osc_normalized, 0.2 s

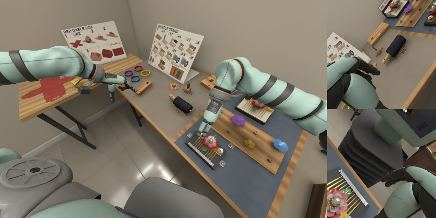R 402 -41 938, -1 0 -100, -94 35 0, 81, tips 13 -11 103, 20 89 104, 5 89 105. L 421 317 992, 0 0 -100, -76 65 0, 61, tips 13 10 103, 13 -89 104, 6 -37 62. Base. Camera 163 29 1315, 57 24 -79, 32 -94 -6

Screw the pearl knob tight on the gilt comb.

[0.021, 0.066, 0.063, 0.001, -0.007, 0.379, -1.00, 0.000, 0.000, 0.000, 0.000, 0.000, 0.000, 0.000, 0.000, 0.000, 0.000, 0.000, 0.000, 0.000, 0.000, 0.000, -0.51, 0.000, 0.000, 0.000, 0.000, 0.000, 0.000, 0.000, 0.000, 0.000, 0.000, 0.000, 0.000]
